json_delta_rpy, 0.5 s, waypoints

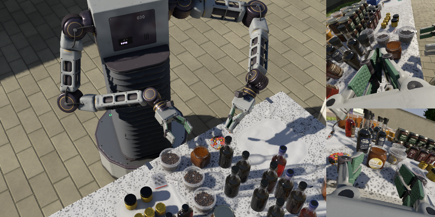R 548 81 77, 93 30 -23, 31 -95 0, 82. L 632 269 155, 50 -71 -50, -80 -60 6, 7. Camera 1561 -265 1419, -65 17 -74, 29 95 -4

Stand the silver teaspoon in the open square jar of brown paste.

{"right": {"position": {"x": -0.1, "y": 0.0, "z": 0.0}}, "left": {"position": {"x": 9.1, "y": -93.9, "z": 47.8}, "rotation": {"roll": -25.7, "pitch": -20.7, "yaw": 0.6}, "grip": 0.00}}
